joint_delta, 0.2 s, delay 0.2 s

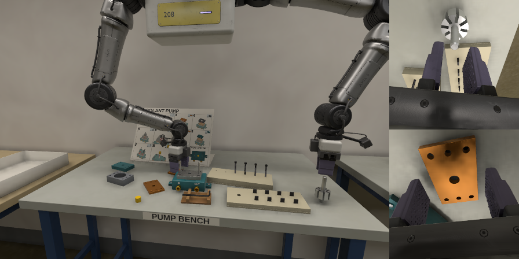R joints 8 21 -112 92 0 -69 41, -21 -65 891, 0 0 -100, -94 35 0, 72. L joints 42 71 -123 104 21 -30 -25, 154 446 978, 0 -1 -100, 96 -28 0, 28. Torso joints 709. Base. Camera 817 111 1240, -97 -13 -21, -13 99 -1

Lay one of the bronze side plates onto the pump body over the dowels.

R499499500497500502500500 L500499499492501506496500 B500500500
